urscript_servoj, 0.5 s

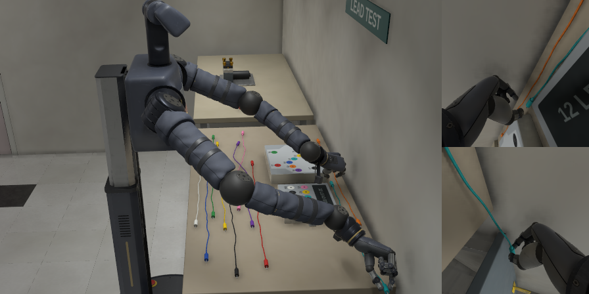R joints 56 47 -77 56 6 -50 36, 661 -572 66, 1 -78 -63, 100 -3 5, 2, tips 14 35 124, 16 59 126, 6 44 67, -10 42 60, -22 41 54. L joints 66 -1 -96 48 20 -77 56, 678 82 47, 6 60 -80, -100 3 -5, 10, tips 15 -29 125, 15 -65 125, 6 -44 74, -10 -40 66, -22 -39 60. Torso joints 750. Base. Camera 196 -1634 1008, 3 90 -43, 100 -4 -2
servoj([0.9777, 0.8195, -1.3489, 0.9800, 0.1015, -0.8692, 0.6247]) # right
rq_move(251) # right
set_thumb([0.014, 0.035, 0.124]) # right
set_index([0.016, 0.059, 0.126]) # right
set_middle([0.006, 0.044, 0.067]) # right
set_ring([-0.010, 0.042, 0.060]) # right
set_little([-0.022, 0.041, 0.054]) # right
servoj([1.1533, -0.0149, -1.6737, 0.8411, 0.3519, -1.3427, 0.9731]) # left
rq_move(227) # left
set_thumb([0.015, -0.029, 0.125]) # left
set_index([0.015, -0.065, 0.125]) # left
set_middle([0.006, -0.044, 0.074]) # left
set_ring([-0.010, -0.040, 0.066]) # left
set_little([-0.022, -0.039, 0.060]) # left
set_torso([0.750])
set_base([0.000, 0.000, 0.0000])

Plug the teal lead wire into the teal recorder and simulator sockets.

rq_move(255) # right
set_thumb([0.014, 0.039, 0.123]) # right
set_index([0.016, 0.054, 0.124]) # right
set_little([-0.021, 0.041, 0.054]) # right
servoj([1.0955, -0.0746, -1.6837, 0.6959, 0.3178, -1.2537, 0.9865]) # left
set_middle([0.006, -0.044, 0.075]) # left
set_ring([-0.010, -0.040, 0.067]) # left
set_little([-0.021, -0.039, 0.060]) # left
set_base([0.000, 0.000, -0.0004])
